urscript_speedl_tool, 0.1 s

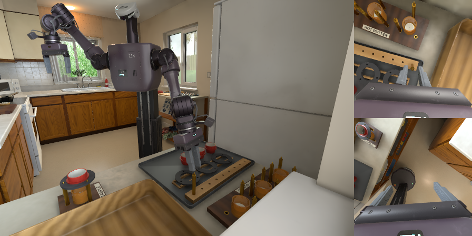R -579 -7 875, 0 100 0, -96 0 27, 110. L 59 313 533, 21 96 -16, -62 0 -78, 27. Base. Camera 452, 0 26 97, 100 1 0

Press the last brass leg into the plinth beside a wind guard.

speedl(in_tool([0.000, -0.004, -0.001, 0.00, 0.00, 0.00]), a=5) # right
rq_move(0) # right
speedl(in_tool([0.002, -0.004, 0.009, 0.00, 0.00, 0.00]), a=5) # left
rq_move(193) # left
set_base([0.000, 0.000, 0.00])
